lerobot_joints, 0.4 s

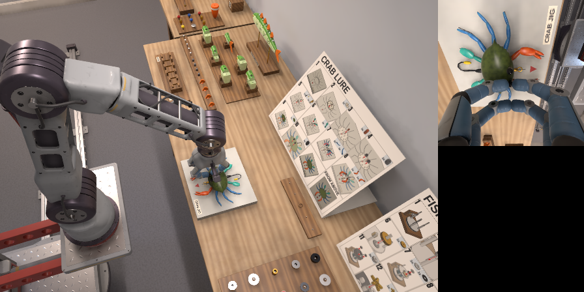R joints 6 6 126 12 50 165, 709 -2 53, 0 16 -99, -100 -1 0, 4, tips 18 -10 131, 18 10 131, -18 6 130, -18 -6 130. Torso joints 242. Camera 577 -514 929, 18 55 -82, 95 -30 1
{"j1.pos": 6.1, "j2.pos": 6.0, "j3.pos": 125.6, "j4.pos": 12.0, "j5.pos": 49.9, "j6.pos": 165.5, "grip.pos": 3, "thumb_x.pos": 18.3, "thumb_y.pos": -10.4, "thumb_z.pos": 130.8, "index_x.pos": 18.4, "index_y.pos": 9.8, "index_z.pos": 131.1, "middle_x.pos": -18.4, "middle_y.pos": 6.5, "middle_z.pos": 129.5, "ring_x.pos": -18.4, "ring_y.pos": -6.1, "ring_z.pos": 129.8, "t1.pos": 242.0}

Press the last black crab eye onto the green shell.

{"j1.pos": 6.2, "j2.pos": 6.6, "j3.pos": 126.1, "j4.pos": 12.2, "j5.pos": 48.8, "j6.pos": 165.1, "grip.pos": 0, "thumb_x.pos": 18.3, "thumb_y.pos": -6.3, "thumb_z.pos": 128.6, "index_x.pos": 18.4, "index_y.pos": 3.4, "index_z.pos": 127.8, "middle_x.pos": -18.4, "middle_y.pos": 3.9, "middle_z.pos": 127.9, "ring_x.pos": -18.4, "ring_y.pos": -2.7, "ring_z.pos": 128.1, "t1.pos": 242.0}
